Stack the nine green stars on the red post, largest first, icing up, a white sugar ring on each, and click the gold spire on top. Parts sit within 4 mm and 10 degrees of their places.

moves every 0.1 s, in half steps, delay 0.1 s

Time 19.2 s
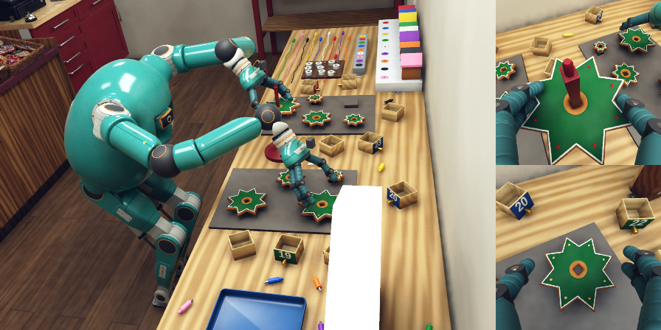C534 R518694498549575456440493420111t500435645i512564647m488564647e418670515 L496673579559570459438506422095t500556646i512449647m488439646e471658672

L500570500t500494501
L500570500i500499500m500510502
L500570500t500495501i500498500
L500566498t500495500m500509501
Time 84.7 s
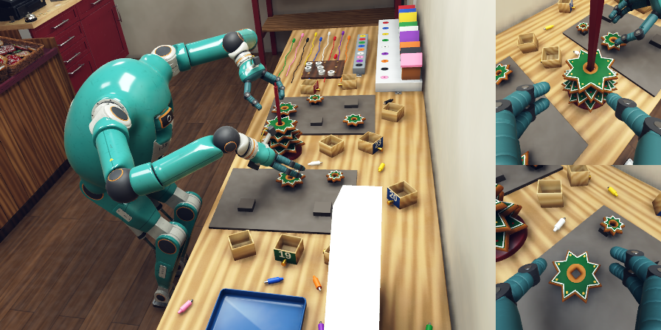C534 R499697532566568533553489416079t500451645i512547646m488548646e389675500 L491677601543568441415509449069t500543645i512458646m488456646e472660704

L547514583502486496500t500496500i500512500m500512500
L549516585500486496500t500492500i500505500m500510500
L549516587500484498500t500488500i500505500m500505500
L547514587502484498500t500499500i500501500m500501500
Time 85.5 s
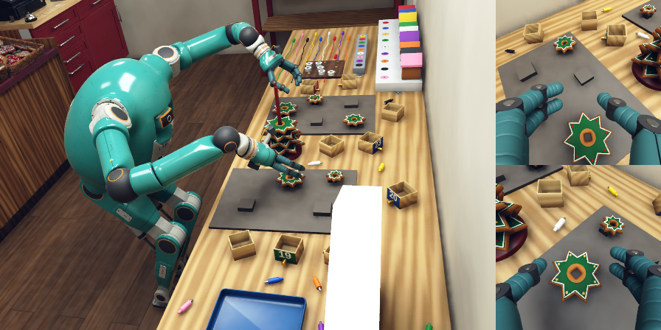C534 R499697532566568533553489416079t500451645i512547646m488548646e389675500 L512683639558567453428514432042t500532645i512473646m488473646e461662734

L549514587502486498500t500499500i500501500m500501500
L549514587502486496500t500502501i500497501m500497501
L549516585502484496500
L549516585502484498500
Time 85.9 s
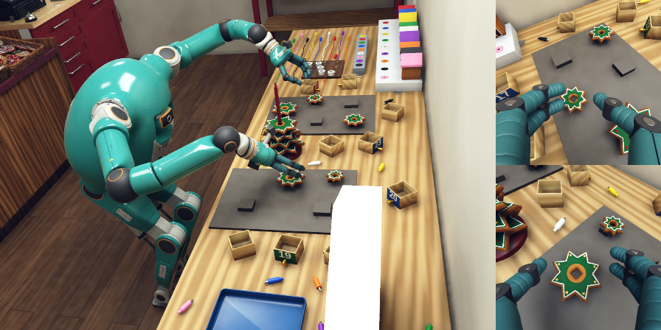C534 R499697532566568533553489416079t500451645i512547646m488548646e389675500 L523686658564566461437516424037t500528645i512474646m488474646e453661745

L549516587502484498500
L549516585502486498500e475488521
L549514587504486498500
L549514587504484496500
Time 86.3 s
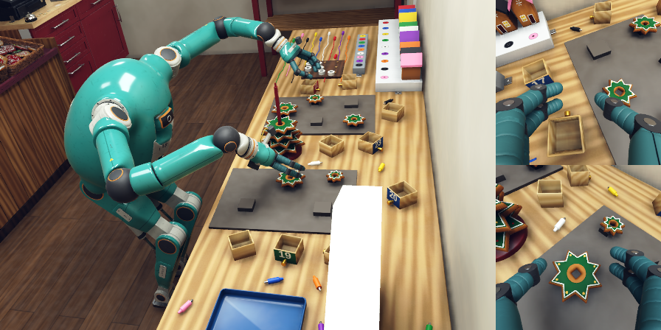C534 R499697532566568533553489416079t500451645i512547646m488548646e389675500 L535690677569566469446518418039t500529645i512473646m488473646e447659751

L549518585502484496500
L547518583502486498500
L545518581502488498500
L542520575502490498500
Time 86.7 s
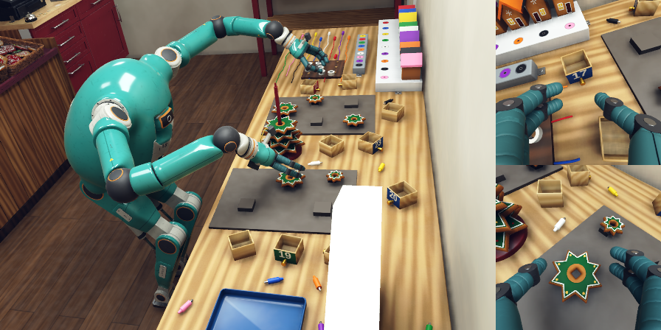C534 R499697532566568533553489416079t500451645i512547646m488548646e389675500 L545693696573565478456521413039t500529645i512473646m488472646e443659754

L538522567
L532522557500496500500
L525518545
L517514529
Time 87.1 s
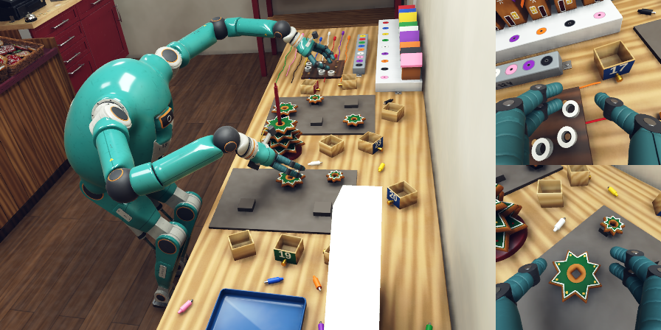C534 R499697532566568533553489416079t500451645i512547646m488548646e389675500 L553698710574564482460521411039t500529645i512473646m488472646e443661754

L511510518
L504504508
hold
hold
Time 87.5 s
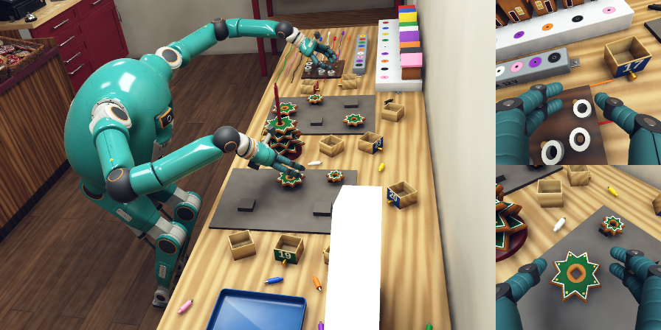C534 R499697532566568533553489416079t500451645i512547646m488548646e389675500 L555700714574564482460522411039t500529645i512473646m488472646e443662754

hold
L500500500
hold
L500504500
L500512500
L500520500502502500500
L500526500
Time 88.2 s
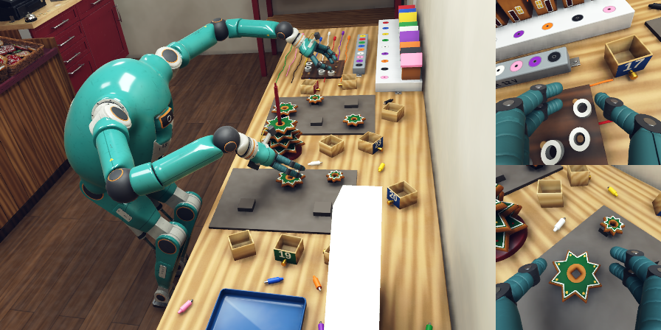C534 R499697532566568533553489416079t500451645i512547646m488548646e389675500 L555701714574564482460522411039t500529645i512473646m488472646e443662754

L500528500
L500524498
L500518500
L500512500
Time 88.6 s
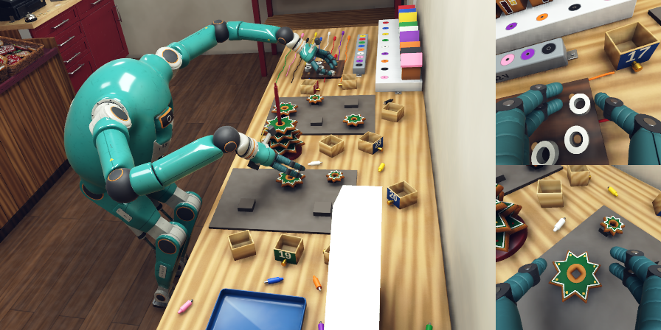C534 R499697532566568533553489416079t500451645i512547646m488548646e389675500 L555706713574564482459522412039t500529645i512473646m488472646e444664754

hold
hold
hold
Lt500493500i500505500m500505500
Lt500491500
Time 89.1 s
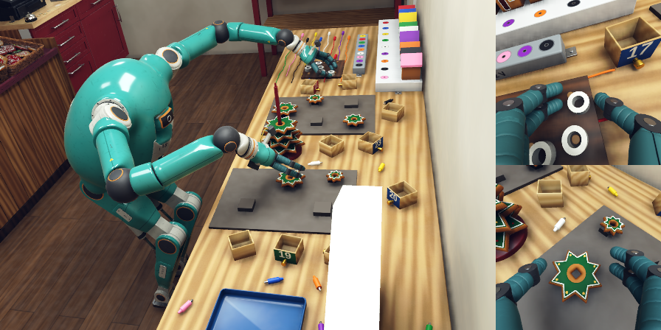C534 R499697532566568533553489416079t500451645i512547646m488548646e389675500 L555708713574564482459522412039t500529645i512473646m488473646e444665754

Lt500496500
Lt500496500i500505500m500505500
hold
Lt500496499i500502499
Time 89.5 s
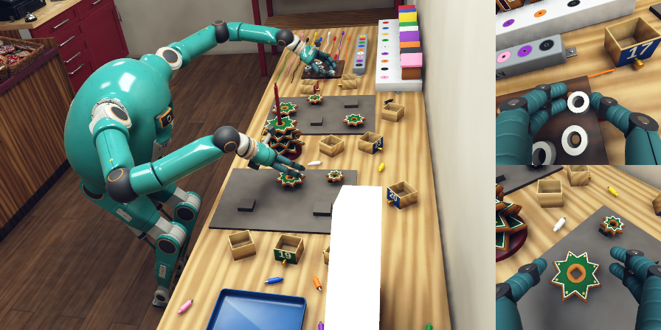C534 R499697532566568533553489416079t500451645i512547646m488548646e389675500 L555708713574564482459522412026t500522645i512479646m488479646e444665754

Lt500499500i500502500m500502500
Lt500495499i500504499m500504499
Lt500489496i500509498m500509497
Lt500485494i500511496m500512496
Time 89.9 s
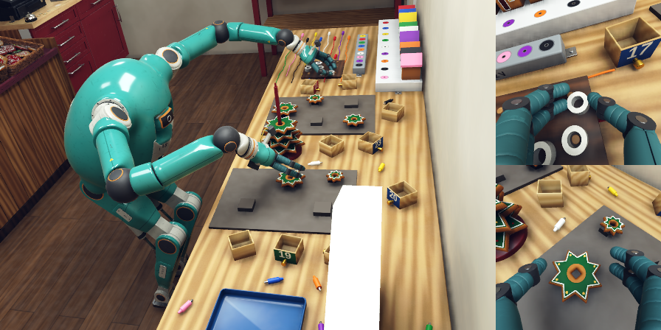C534 R499697532566568532553489416079t500451645i512547646m488548646e389675500 L555708713574564482459522412020t500519645i512482646m488480646e444665754

L500498500t500489496i500507498m500511497
L500492500t500492498i500502500m500510497
L500484500t500496499i500498501m500509497
L500474500t500498500i500496502m500507498e500484500
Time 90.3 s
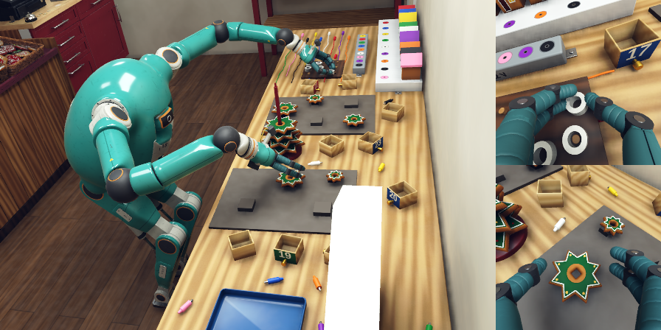C534 R499697532566568533553489416079t500451645i512547646m488548646e389675500 L555707713574564482459522412014t500516644i512490644m488480647e444664754

L496466492t500499500i500495502m500505499
L489460478500502500500t500501500i500495502m500504499
L483460459500506500500i500496501
L474458441500508500500m500503499
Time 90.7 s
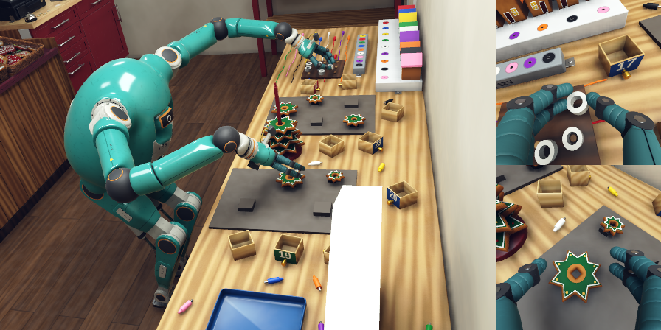C534 R499697532566568532553489416079t500451645i512547646m488548646e389675500 L554699710574564481458522412019t500519645i512485646m488480647e443661754

L468458427500510500500i500498500
L463460417500512500500t500499500m500502500
L461460413500512500500t500498500
L461460413500512500500t500497499i500501500m500503499
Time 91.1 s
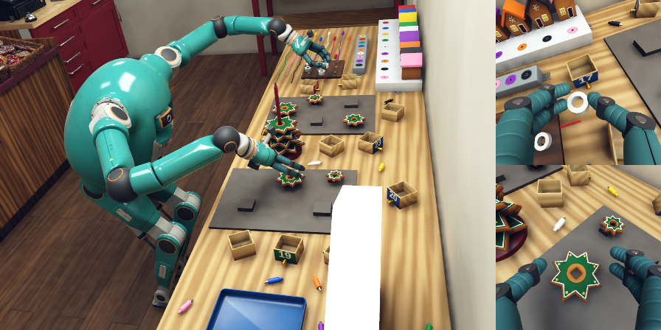C534 R499697532566568532553489416079t500451645i512547646m488548646e389675500 L546690693573564475451523416021t500520645i512483646m488480647e444659753

L461460413498512502500
L461460411498512502500
Re500500500 L461460411500512500500t500499500e529494471
L461460413500512500500i500499500e531494465
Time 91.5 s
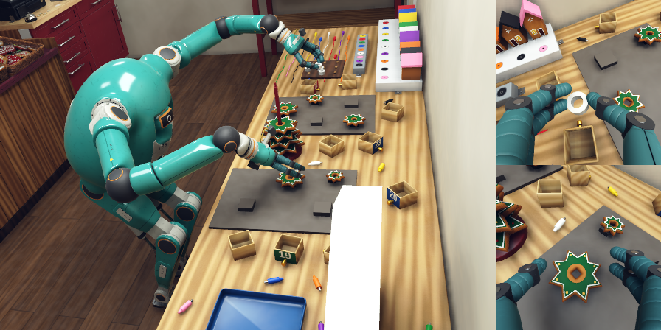C534 R499697532566568532553489416079t500451645i512547646m488548646e389675500 L537681674570564468444522420020t500519645i512484646m488480647e449659749

L461460413500512500500e535496463
L461460413500512500500m500502500e535494461
L463460413500512500500t500499500
L463460413500512500500
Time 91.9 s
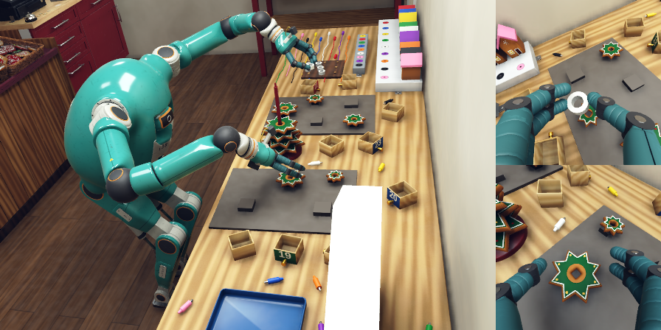C534 R499697532566568532553489416079t500451645i512547646m488548646e389675500 L528672654567564463437522426021t500519645i512483646m488480647e456657741

L461460413500512500500
L461460413500512500500
L461460413498512500500m500501500
L461460413498512500500
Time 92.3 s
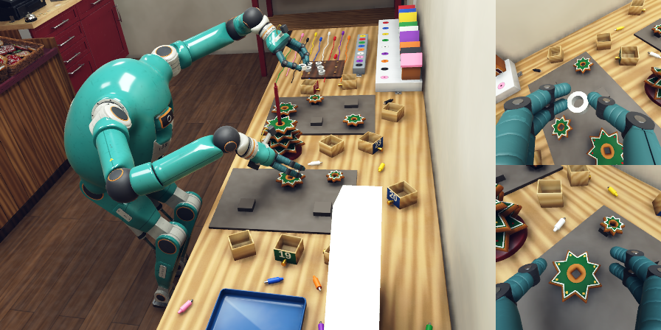C534 R499697532566568532553489416079t500451645i512547646m488548646e389675500 L520663635563564457430522432021t500520646i512483646m488480647e464655728

L461460413500512500500i500499501
L461460413500512500500
L461460413500512500500
L461462413500510500500
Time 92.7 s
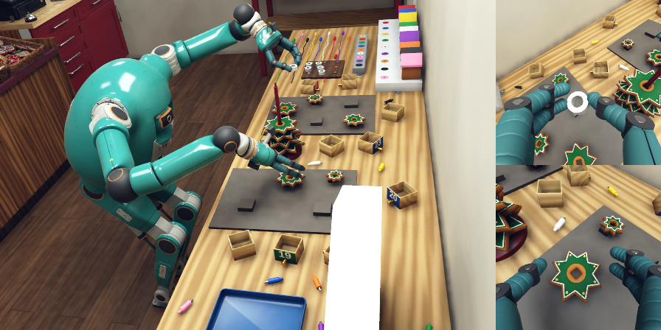C534 R499697532566568532553489416079t500451645i512547646m488548646e389675500 L511654615559564451424522438022t500520646i512482647m488480647e469651712

L461462413500510500500
L463462415500510500500
L463468419498510500500
L464476423498508500500
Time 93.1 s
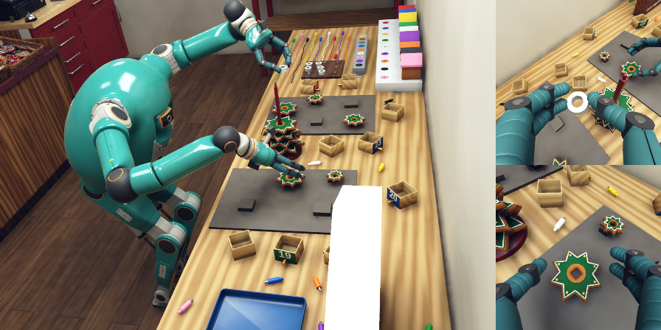C534 R499697532566568532553489416079t500451645i512547646m488548646e389675500 L502646596555565447420522444022t500520646i512482647m488480647e471644695

L470484431
L476494443
L481504459
L487510476
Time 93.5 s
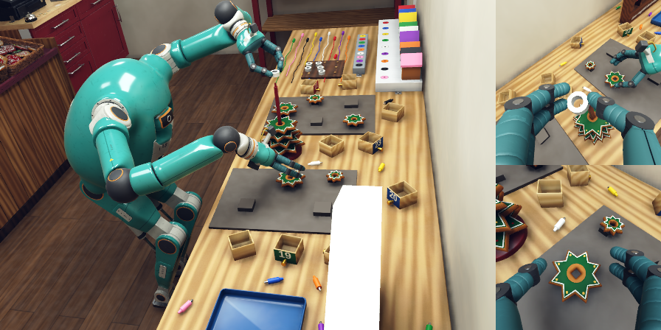C534 R499697532566568532553489416079t500451645i512547646m488548646e389675500 L496643582553564445418522446022t500520646i512482647m488480647e470640681

L496510488
L500510496
L500508500
hold
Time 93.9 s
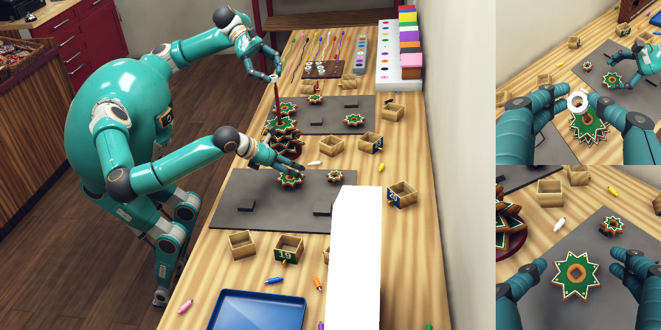C534 R499697532566568533553489416079t500451645i512547646m488548646e389675500 L495646579553564445419522446022t500520646i512482647m488480647e469641678

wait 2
L502502500
L502506500
L504510498
L504514498
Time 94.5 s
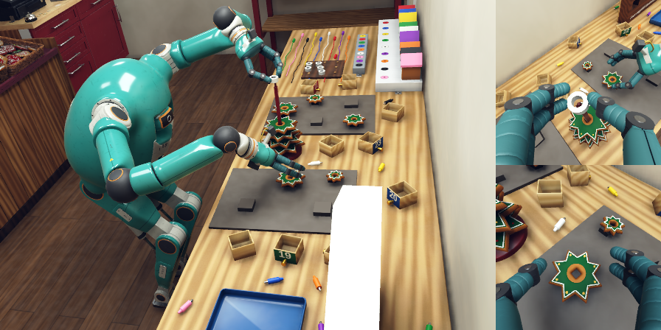C534 R499697532566568532553489416079t500451645i512547646m488548646e389675500 L495646580553564445419522446022t500520646i512482647m488480647e470642679

L502518500
L500522500
L500530500
L500542500
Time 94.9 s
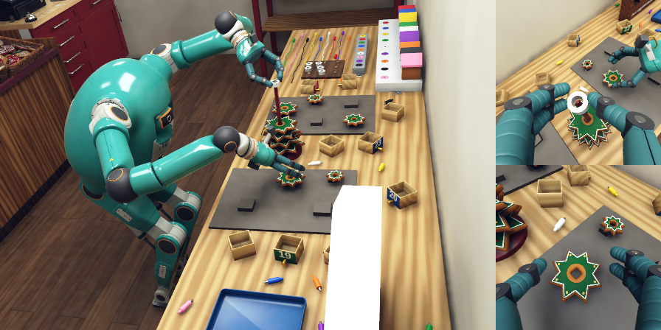C534 R499697532566568533553489416079t500451645i512547646m488548646e389675500 L496650579553564445419522446022t500520646i512482647m488480647e470644679

L502556500
L502564500
L500570500
L500572500
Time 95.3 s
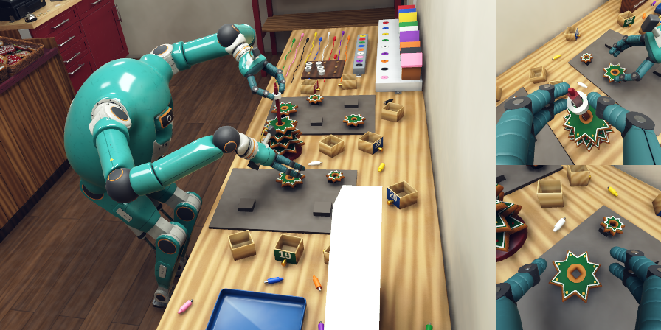C534 R499697532566568533553489416079t500451645i512547646m488548646e389675500 L496662579553564445419522446022t500520646i512482647m488480647e472650681

L500568500
L500562500
L500550500
L500538500
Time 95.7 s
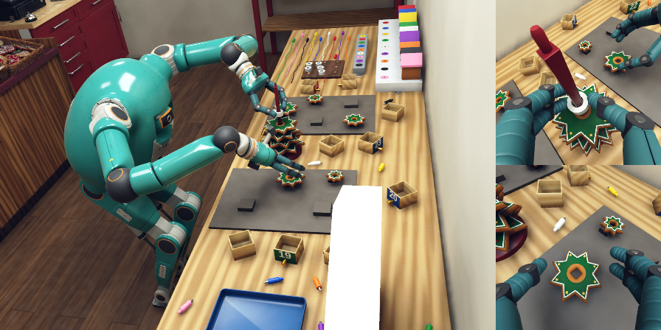C534 R499697532566568533553489416079t500451645i512547646m488548646e389675500 L496677579553564445419522446022t500520646i512482647m488480647e473659683

L500522500
L500510500
hold
L500502500
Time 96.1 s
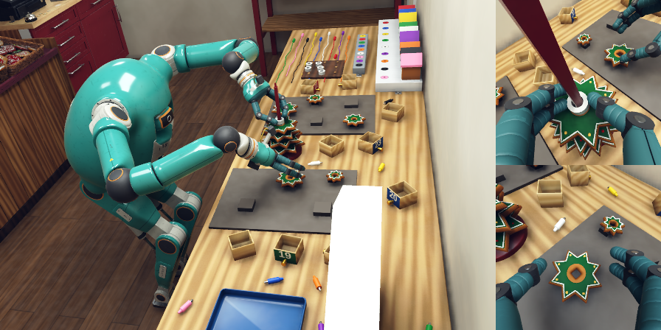C534 R499697532566568532553489416079t500451645i512547646m488548646e389675500 L496682579553564445418522446022t500520646i512482647m488480647e473662684

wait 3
L500502500t500499500m500501500
Lt500501500i500499500m500499500
Lt500503500i500497500m500498500
L500498500t500504500i500496500m500496500
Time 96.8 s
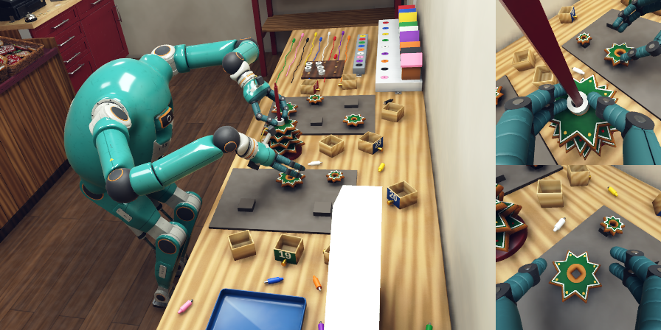C534 R499697532566568533553489416079t500451645i512547646m488548646e389675500 L496683579553564445418522446022t500520646i512481647m488480647e473662684

Lt500505500i500494500m500495500
L498494502t500512500i500487500m500488500
L496490504t500519500i500481500m500481500
L490486510t500524499i500476499m500476499
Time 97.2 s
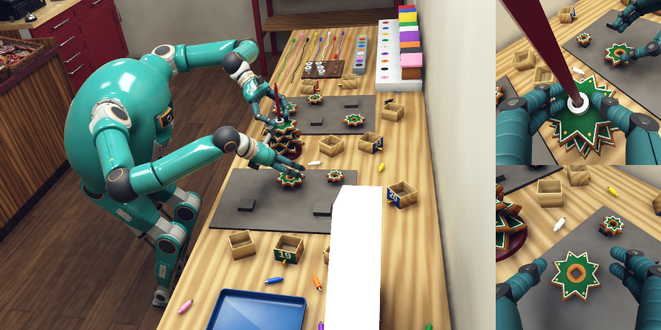C534 R499697532566568533553489416079t500451645i512547646m488548646e389675500 L496682580553564445418522446035t500527646i512474647m488474647e473662684

L483480521t500520499i500480499m500480499
L475476537m500488499
L476476551i500494500
L486480566500502504500t500502500
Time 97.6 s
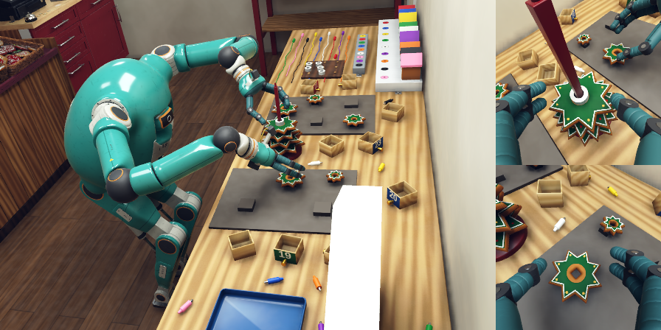C534 R499697532566568533553489416079t500451645i512547646m488548646e389675500 L492678584553564445418522446084t500551645i512451646m488450647e474660688

L499484582500504506500e493486588
L513498592500506506500e487500600
L521512593498506506500e479514607
L525530589498506508500
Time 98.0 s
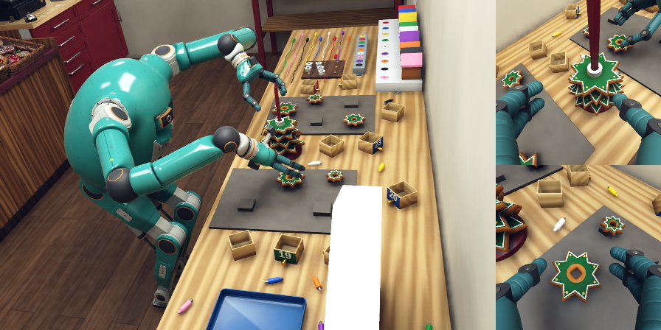C534 R499697532566568533553489416079t500451645i512547646m488548646e389675500 L491675602550566443416519448087t500553645i512448647m488448647e472658706

L525544587498506508500
L525558583498506508500
L522560579500506506500
L520554575500504504500
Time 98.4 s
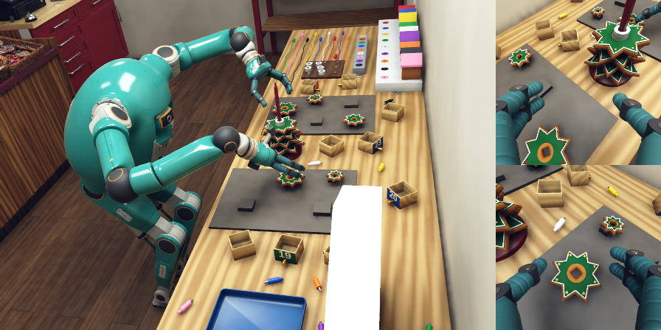C534 R499697532566568533553489416079t500451645i512547646m488548646e389675500 L496685621543567440413513452087t500553645i512448647m488448647e465664728

L520548571500502504500
L518536561
L516524552e465486541
L511516538e475484527
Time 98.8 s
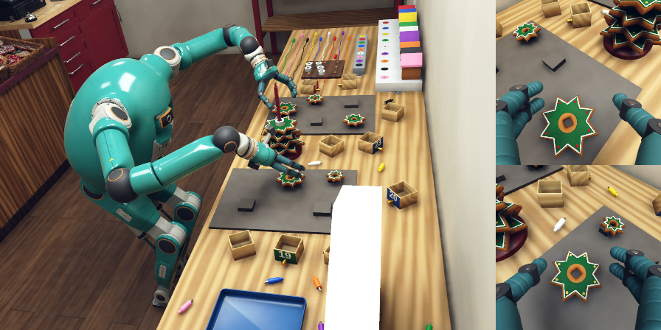C534 R499697532566568533553489416079t500451645i512547646m488548646e389675500 L501695637540568439412511454087t500553645i512448647m488448647e455665743

L507510522e485496518
L502506510
hold
L500498500
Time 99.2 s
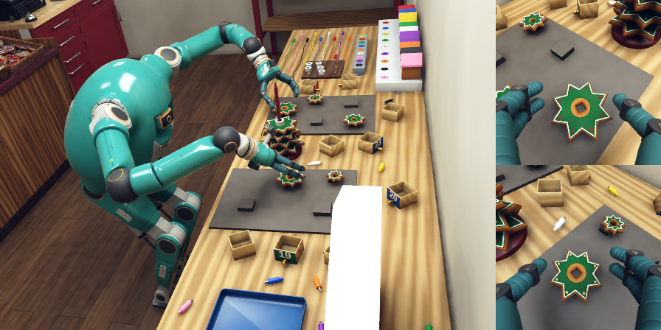C534 R499697532566568533553489416079t500451645i512547646m488548646e389675500 L502698642540568439412511454087t500553645i512448647m488448647e451664747

hold
hold
L500504500
L500510500
L498516498
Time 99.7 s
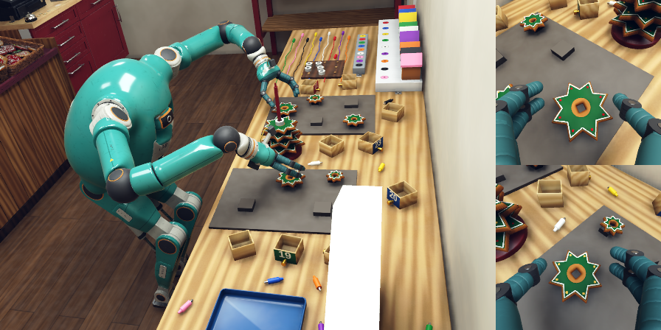C534 R499697532566568532553489416079t500451645i512547646m488548646e389675500 L502698642540568439412511454087t500553645i512448647m488448647e451664747

L498522498
L498524498
L498522500
L500522500
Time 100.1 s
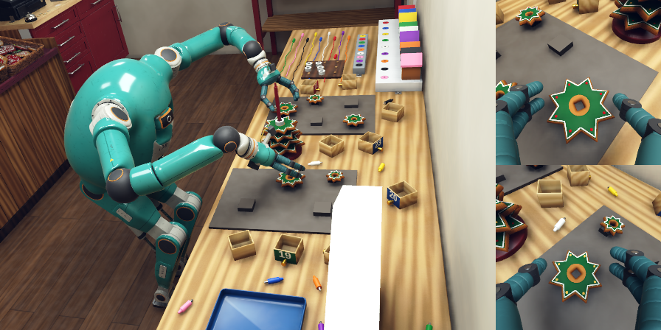C534 R499697532566568532553489416079t500451645i512547646m488548646e389675500 L502702642540568439412511454087t500553645i512448647m488448647e451666747

L500520500
L500512500
L500508500
hold
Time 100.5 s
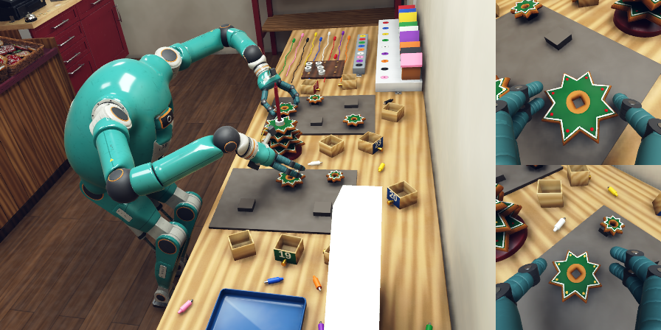C534 R499697532566568532553489416079t500451645i512547646m488548646e389675500 L502706642540568439412511454087t500553645i512448647m488448647e451667747

hold
hold
Lt500493500i500508500m500509500
Li500511500m500511500
Lt500495500i500510500m500505500
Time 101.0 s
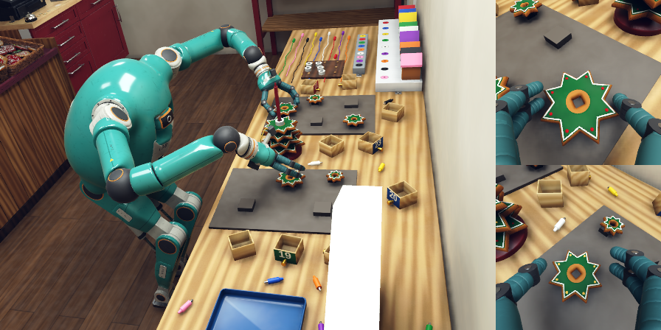C534 R499697532566568533553489416079t500451645i512547646m488548646e389675500 L502707642540568439412511454085t500551645i512450647m488450647e451668747

Lt500494500i500505500m500505500
Lt500499500
Lt500491500i500508499m500510499
Lt500484498i500513498m500516498
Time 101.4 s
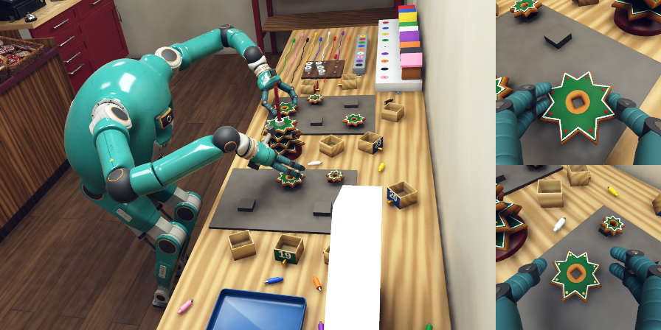C534 R499697532566568533553489416079t500451645i512547646m488548646e389675500 L502707642540568439412511454070t500545645i512459647m488457647e451668747

Lt500482498i500513498m500516498
L500498500t500483498i500511499m500519498
L500496500t500489499i500504500m500517499
L500490500t500493500i500498501m500515499
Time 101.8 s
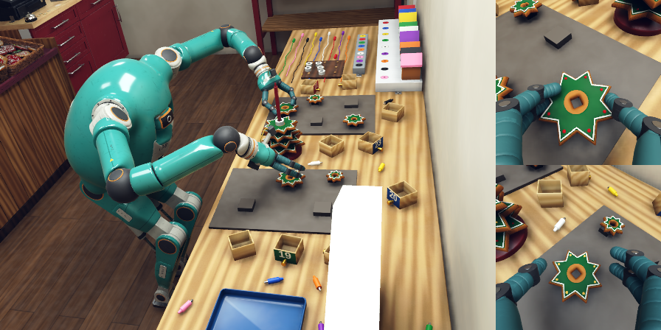C534 R499697532566568533553489416079t500451645i512547646m488548646e389675500 L502706642540569439412511454059t500541645i512472645m488457646e451668747

L500482500t500496500i500494501m500513499
L500478500t500498500i500494501m500511499
L500478500t500498500i500495501
L500482500t500498500i500496501m500509500
